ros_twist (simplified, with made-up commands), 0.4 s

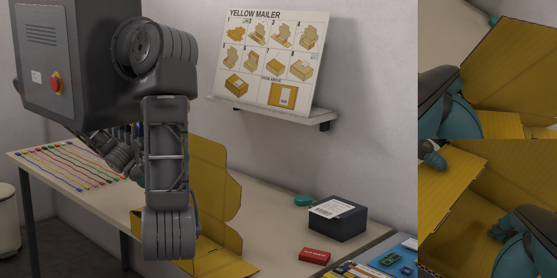R 198 -20 798, -33 12 -94, 94 -1 -33, 96, tips 15 -10 123, 21 104 125, 4 106 125, -13 108 121. L 297 93 835, -24 -91 -35, -92 10 37, 58, tips 18 -13 124, 21 -85 126, 4 -87 125, -13 -90 121. Base. Camera -525 -1048 1440, 62 73 -29, 76 -65 -1

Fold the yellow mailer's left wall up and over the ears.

right_twist: {linear: {x: 0.000, y: 0.000, z: 0.000}, angular: {x: 0.00, y: 0.00, z: 0.00}}
right_gripper: {position: 0.096}
right_thumb: {thumb_x: 0.000, thumb_y: 0.000, thumb_z: 0.000}
right_index: {index_x: 0.000, index_y: 0.000, index_z: 0.000}
right_middle: {middle_x: 0.000, middle_y: 0.000, middle_z: 0.000}
right_ring: {ring_x: 0.000, ring_y: 0.000, ring_z: 0.000}
left_twist: {linear: {x: 0.000, y: 0.000, z: -0.003}, angular: {x: 0.03, y: -0.03, z: 0.00}}
left_gripper: {position: 0.068}
left_thumb: {thumb_x: -0.002, thumb_y: 0.008, thumb_z: 0.000}
left_index: {index_x: 0.000, index_y: 0.000, index_z: 0.000}
left_middle: {middle_x: 0.000, middle_y: 0.000, middle_z: 0.000}
left_ring: {ring_x: 0.001, ring_y: 0.002, ring_z: 0.002}
cmd_vel: {linear: {x: 0.000, y: 0.000}, angular: {z: 0.000}}
